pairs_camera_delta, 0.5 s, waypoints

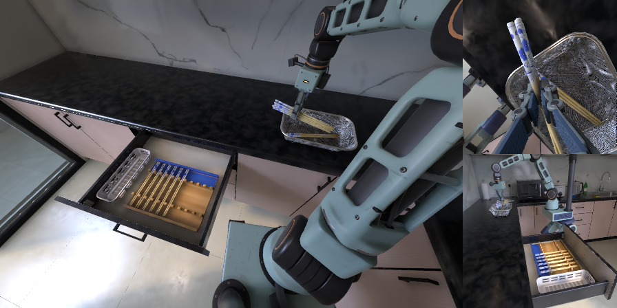R 256 -160 613, 0 59 81, 61 -64 47, 6. Base. Camera 1349, 0 -58 -81

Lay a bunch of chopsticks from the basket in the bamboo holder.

position x=-138 y=+61 z=-17 rotation rx=-0.4 ry=+15.2 rz=+21.2 grip=-6 | base forward=+0 left=+0 turn_left=+0.0
